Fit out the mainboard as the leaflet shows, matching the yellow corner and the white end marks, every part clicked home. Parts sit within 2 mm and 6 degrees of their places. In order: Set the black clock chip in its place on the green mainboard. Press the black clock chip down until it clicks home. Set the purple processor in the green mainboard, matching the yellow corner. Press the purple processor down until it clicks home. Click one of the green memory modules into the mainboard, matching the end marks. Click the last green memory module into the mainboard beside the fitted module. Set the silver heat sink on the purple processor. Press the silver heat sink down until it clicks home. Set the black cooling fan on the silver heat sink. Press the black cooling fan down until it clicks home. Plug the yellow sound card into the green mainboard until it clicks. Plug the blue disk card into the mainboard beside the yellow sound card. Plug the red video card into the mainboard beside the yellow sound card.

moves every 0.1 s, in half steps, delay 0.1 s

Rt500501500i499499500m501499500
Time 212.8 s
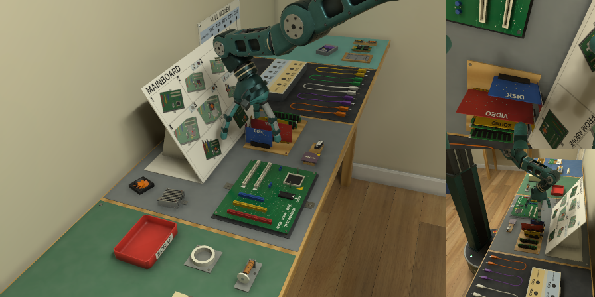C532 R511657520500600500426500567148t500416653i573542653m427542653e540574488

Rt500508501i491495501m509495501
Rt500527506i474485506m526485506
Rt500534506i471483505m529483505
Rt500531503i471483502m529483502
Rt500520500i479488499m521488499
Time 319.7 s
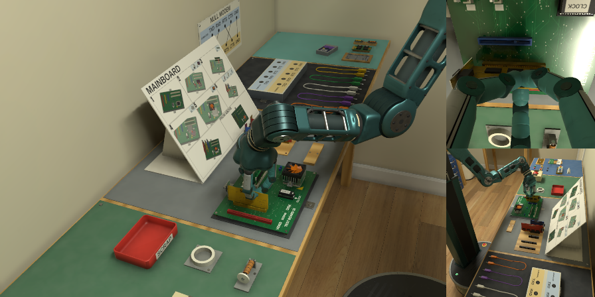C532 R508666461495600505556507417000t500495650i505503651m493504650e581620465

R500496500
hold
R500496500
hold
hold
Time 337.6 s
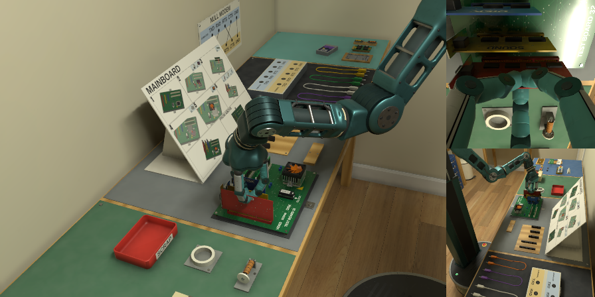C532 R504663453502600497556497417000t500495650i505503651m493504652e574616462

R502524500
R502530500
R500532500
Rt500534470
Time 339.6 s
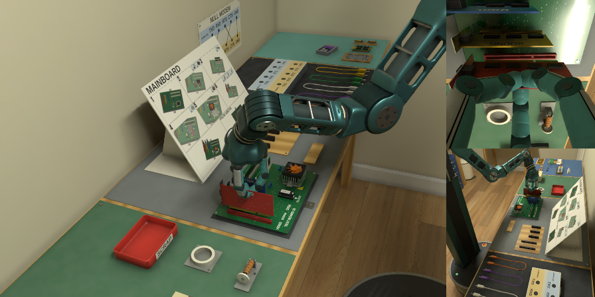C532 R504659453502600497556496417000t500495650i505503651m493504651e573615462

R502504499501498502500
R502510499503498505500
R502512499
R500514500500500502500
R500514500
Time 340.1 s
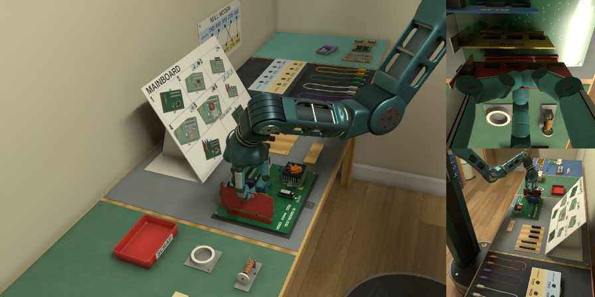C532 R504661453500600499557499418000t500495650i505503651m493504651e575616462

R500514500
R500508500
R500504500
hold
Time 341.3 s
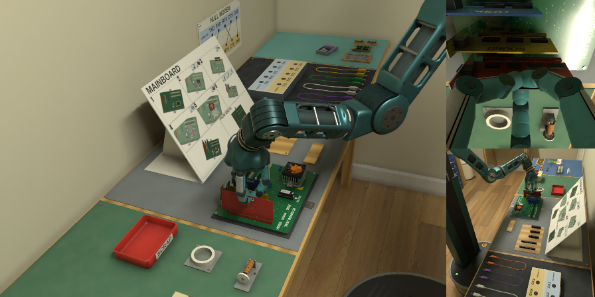C532 R504663453498600498557499418000t500495649i505503651m493504651e575616462

R500508498
R500502498
R500496498
R500494498
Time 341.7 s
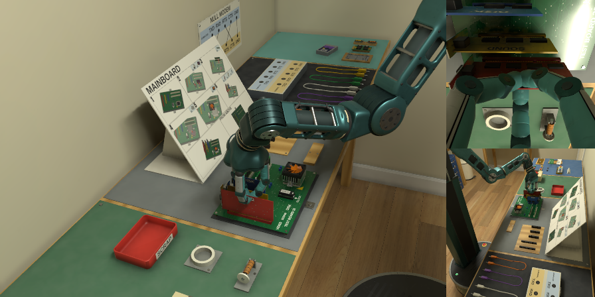C532 R504663453500600498557499418000t500495649i505503651m493504651e575617462

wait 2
Rt500531474i461478454m541476453
R500496500t500517488i475486478m527484477
Rt500498500i498499497m504498496
Rt500490503i508505502m494503501
Rm494504501
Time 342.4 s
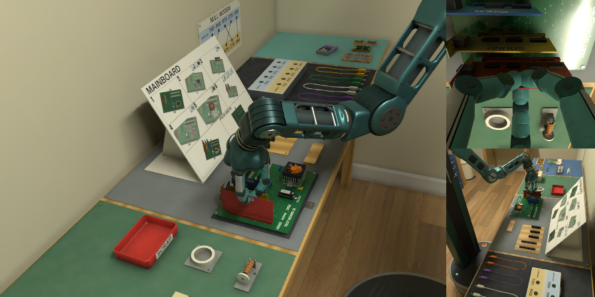C532 R504663453500600498557499418000t500493650i506504651m491505652e575616462

Rt500492503i507504502m494503501
Rm497502501
Rt500499500i501501500m499500500
R502502500
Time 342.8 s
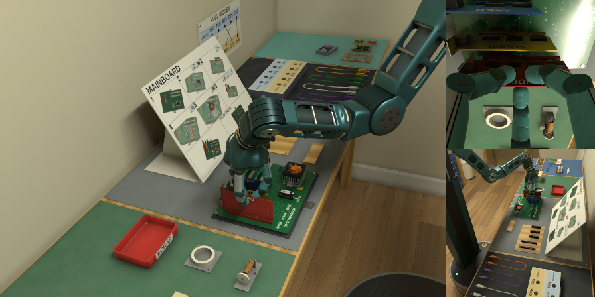C532 R504662453500600498557499418015t500484653i513508653m486508653e575616462

Rm501499500
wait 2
R500492500t500495500i505503500m495503500
R500482500t500489500i510506500m490506500
R500474500t500484500i514508500m486508500
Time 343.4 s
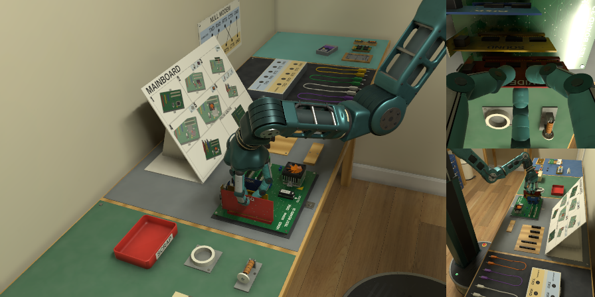C532 R504661453500600498557499418019t500482652i515509652m485509653e575616462

R500468500t500484500i515508500m486508500
R500462500m490506500
R500456500
R500452500
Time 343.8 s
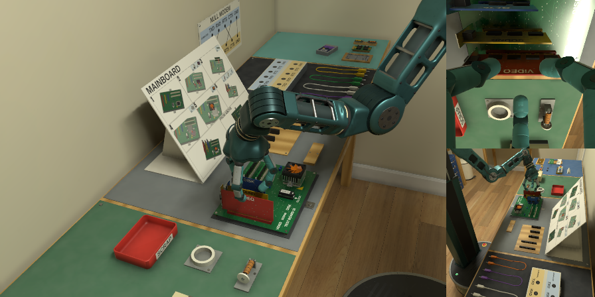C532 R504655453500600498557499418053t500465653i530517652m470517653e573615461

R500450500
R500454500
R500460500
R500466500
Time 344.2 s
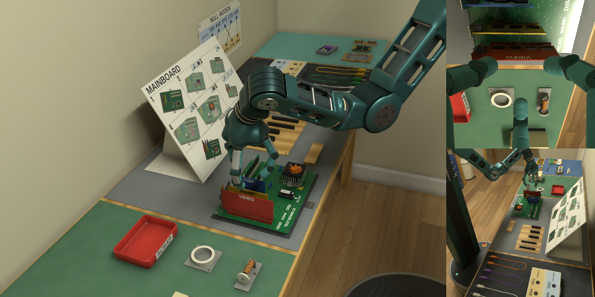C532 R504646453500600498557499418056t500464653i531518652m469518653e571614460

R500472500
R500480500
R500484500
hold
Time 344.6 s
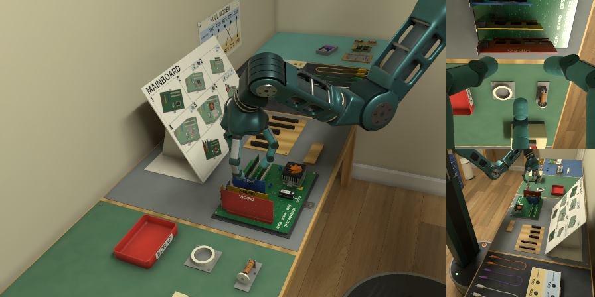C532 R504640453500600498557499418056t500464653i532518652m469518653e569612460

hold
hold
hold
hold
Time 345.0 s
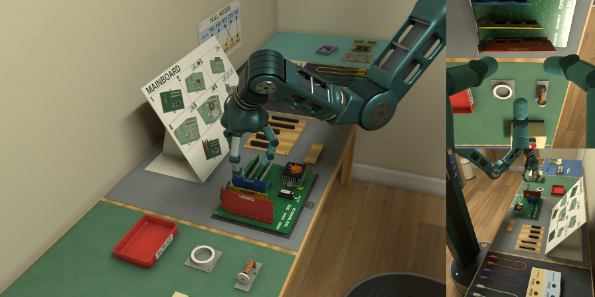C532 R504639453500600498557499418056t500464653i532518652m469518653e569612460

hold
hold
hold
hold
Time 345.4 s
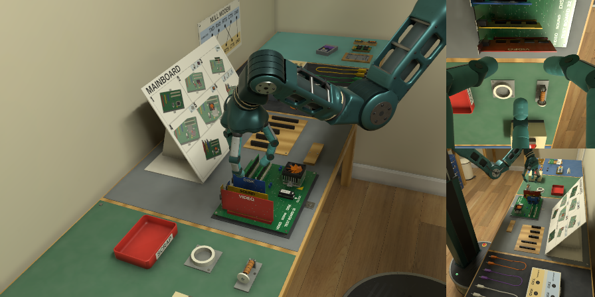C532 R504639453500600498557499418056t500464653i532518652m469518653e569612460

hold
hold
hold
hold
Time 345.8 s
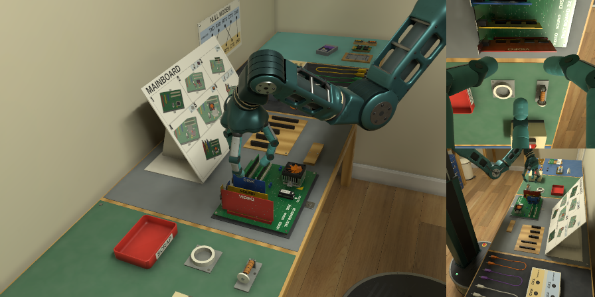C532 R504639453500600498557499418056t500464653i532518652m469518653e569612460

done
